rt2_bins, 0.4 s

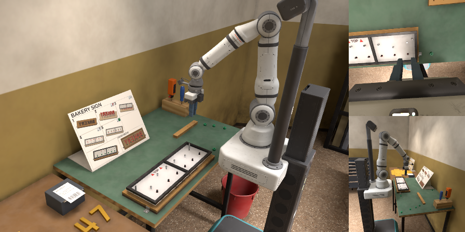R 363 129 1074, 0 0 -100, 3 -100 0, 18. Base. Camera -340 1349 1762, 49 -74 -45, -82 -58 6

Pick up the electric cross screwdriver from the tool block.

0 128 128 134 128 128 128 214 128 128 128
